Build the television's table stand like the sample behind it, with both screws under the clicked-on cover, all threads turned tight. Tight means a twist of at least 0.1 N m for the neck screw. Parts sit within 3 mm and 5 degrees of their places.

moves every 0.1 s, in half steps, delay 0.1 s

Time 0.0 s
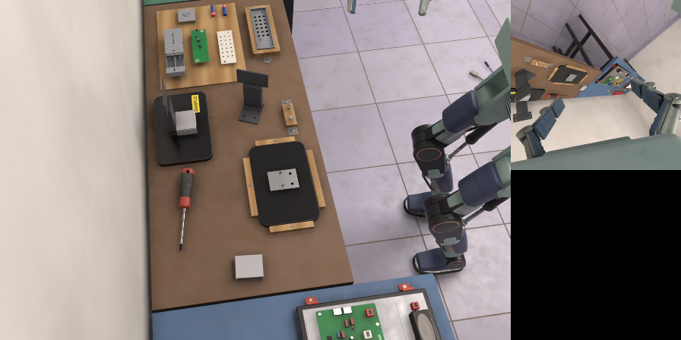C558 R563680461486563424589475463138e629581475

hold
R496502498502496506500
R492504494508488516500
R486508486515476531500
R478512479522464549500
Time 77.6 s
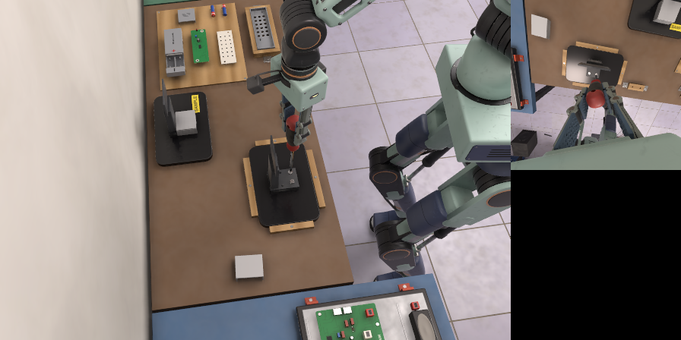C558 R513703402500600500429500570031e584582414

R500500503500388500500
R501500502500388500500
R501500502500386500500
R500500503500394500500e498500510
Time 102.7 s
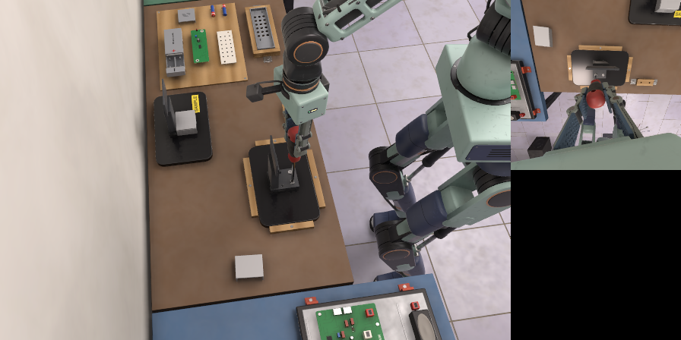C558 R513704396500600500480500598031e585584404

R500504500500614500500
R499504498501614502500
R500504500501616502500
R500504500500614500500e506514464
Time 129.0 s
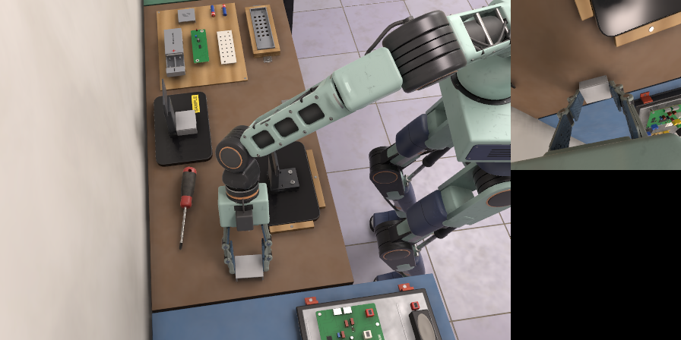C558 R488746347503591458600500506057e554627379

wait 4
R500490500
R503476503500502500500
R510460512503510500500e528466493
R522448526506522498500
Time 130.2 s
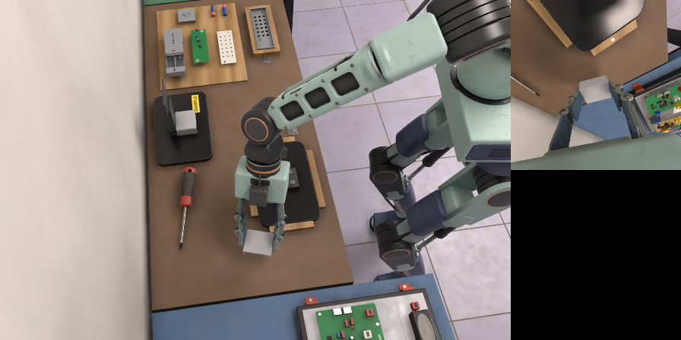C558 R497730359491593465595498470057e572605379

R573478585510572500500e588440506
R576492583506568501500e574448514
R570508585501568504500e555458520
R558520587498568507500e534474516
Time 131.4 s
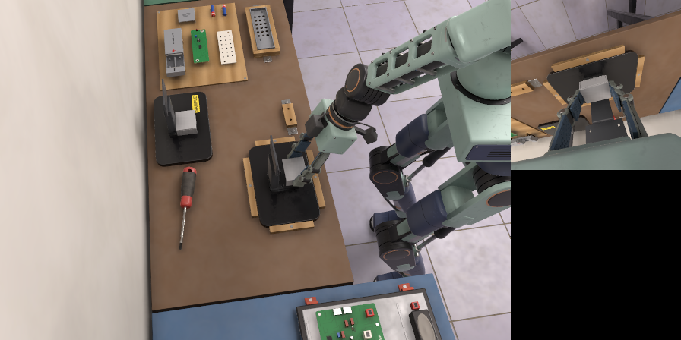C558 R516736400458591494514500401057e586600375

hold
hold
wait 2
R494504499
R487510497
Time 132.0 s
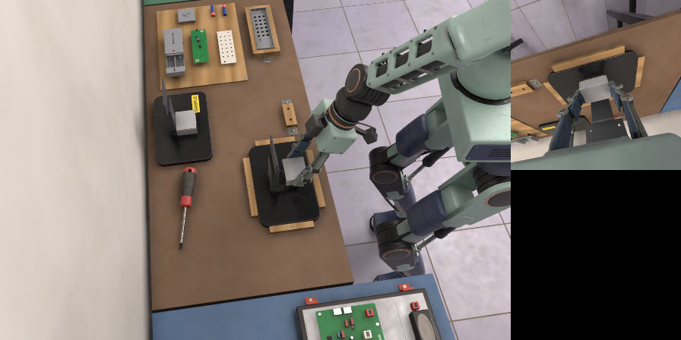C558 R516736400458591494513500401057e586601375

R483516498500498500500
R486520499
R492522499
R497522500
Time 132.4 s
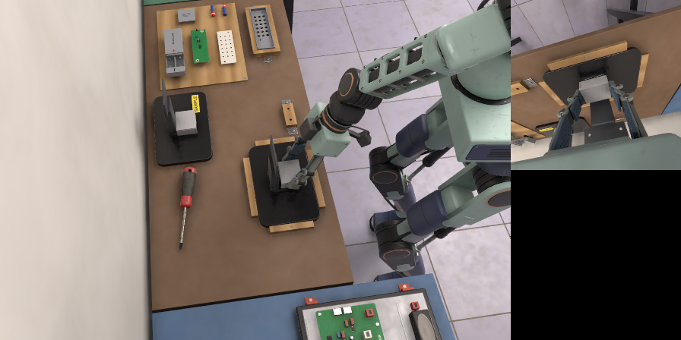C558 R513739400458591494514500401057e583604373

R500516500
R500510500
R500506500
hold
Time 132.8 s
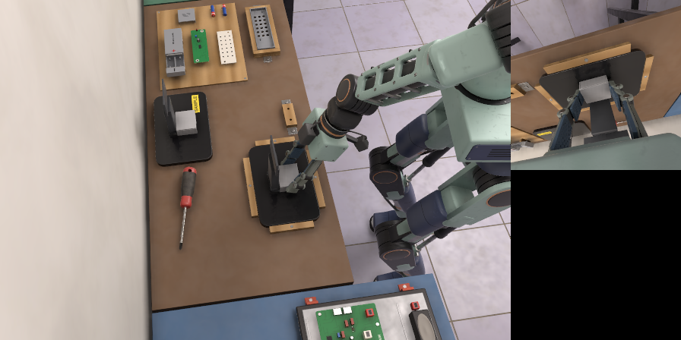C558 R513743400458590494514500401057e581609370

hold
R500504500
R500508500
R500514500
R500522500
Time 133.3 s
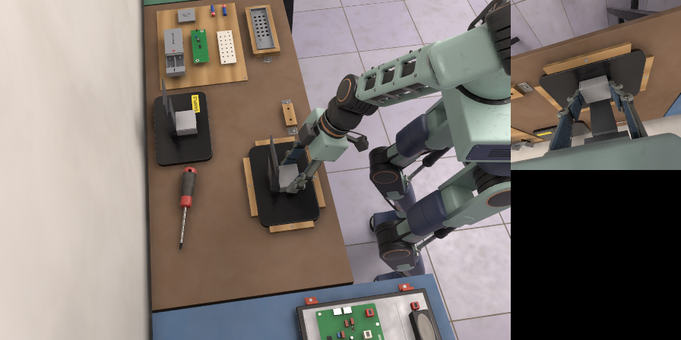C558 R513743400457590493514499401057e581609369

R500526500
R499528498
hold
hold
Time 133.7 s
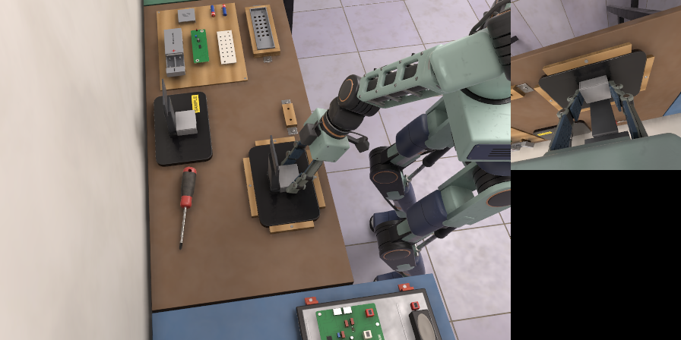C558 R513743400456590493514499401057e581611368

hold
R499512498
R499498498
R500496500
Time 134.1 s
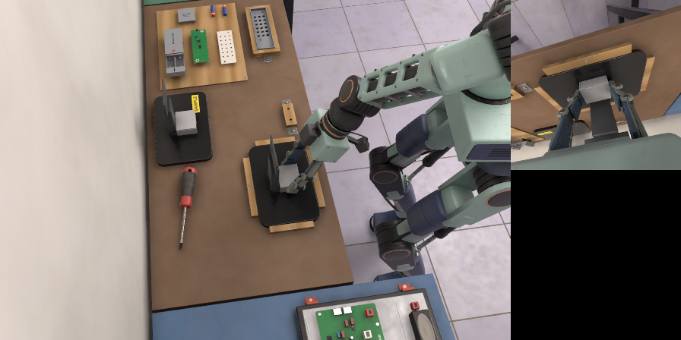C558 R513743400457590494514500401057e581609369

hold
hold
R500500500500500500500
hold
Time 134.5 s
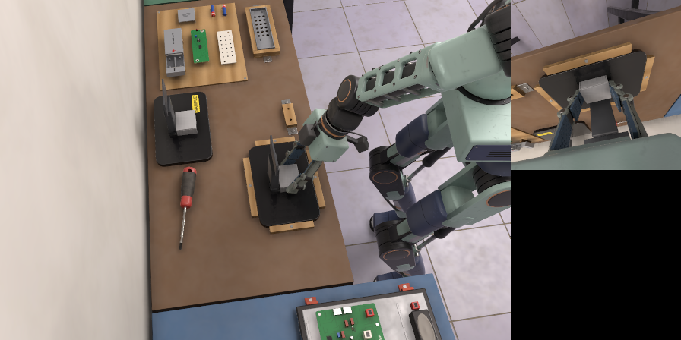C558 R513743400457590494514500401057e581609369

hold
hold
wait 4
R500500500500500500521
hold
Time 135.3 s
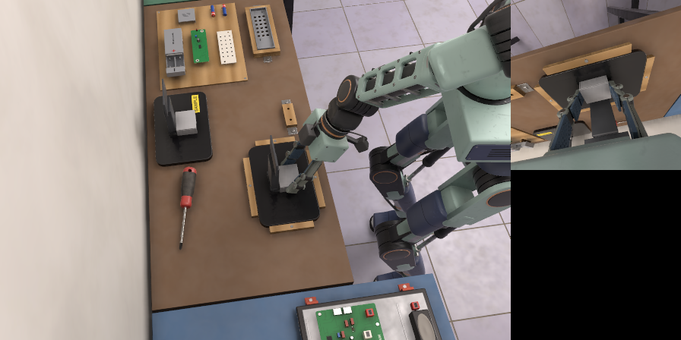C558 R513743400457590494514500401057e581609369

hold
hold
hold
hold
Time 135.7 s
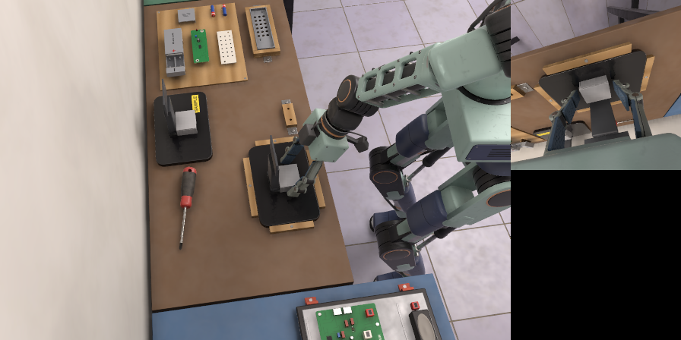C558 R513743400457590494514500401078e581609369

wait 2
R503492500
R506484501
R511472501
R514460501
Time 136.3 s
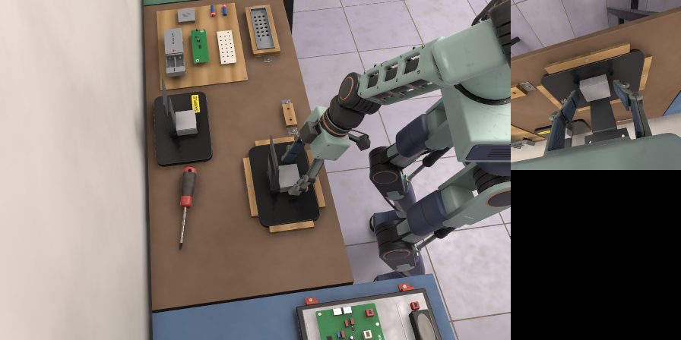C558 R514740400457590494514500401078e583605371

R519452505
R525448505
R526448507
R526452507
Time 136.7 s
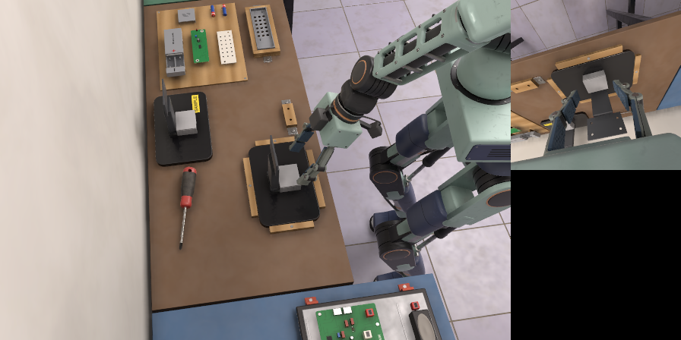C558 R519730401457590494514500401078e589595379

R521464506
R514476504
R507490502
R500498500
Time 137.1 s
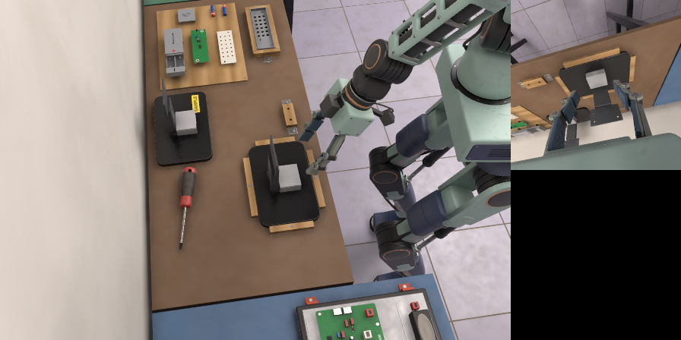C558 R523723402457590494514499401078e596585392

hold
hold
hold
hold
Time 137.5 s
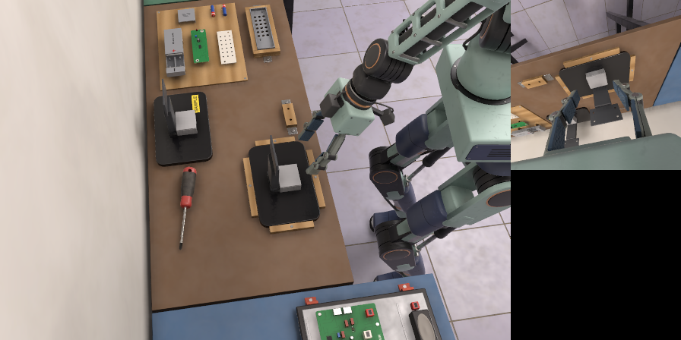C558 R523723402457590494514500401078e596585392

hold
hold
hold
hold
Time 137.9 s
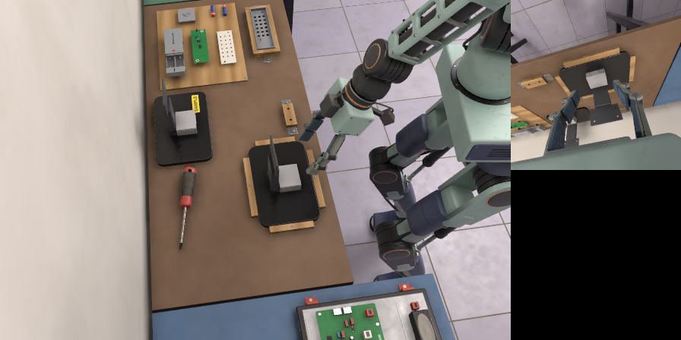C558 R523723402457590494514500401078e596585392

hold
hold
hold
hold
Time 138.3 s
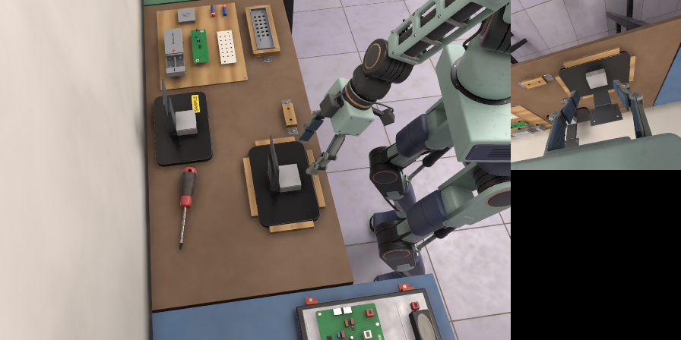C558 R523723402457590494514500401078e596585392

done
